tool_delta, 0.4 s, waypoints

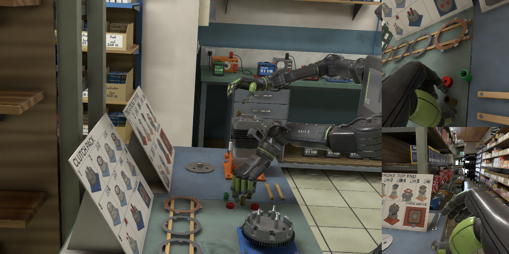R 216 396 1909, -48 62 -62, -85 -49 18, 47, tips 15 16 124, 21 78 126, 4 78 126, -13 78 122, -28 80 109. L 191 583 1317, 1 100 1, 84 -1 54, 17, tips 15 -25 124, 15 -70 125, 6 -43 74, -10 -40 66, -21 -40 59. Base. Camera 611, 1 27 96, 100 -5 0

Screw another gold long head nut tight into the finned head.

R500500500500500500501t500500500i500500500m500500500r500500500l500500500 L500500501500500500493t500495500i500504500m500500499r500500500l500500500 B500500500
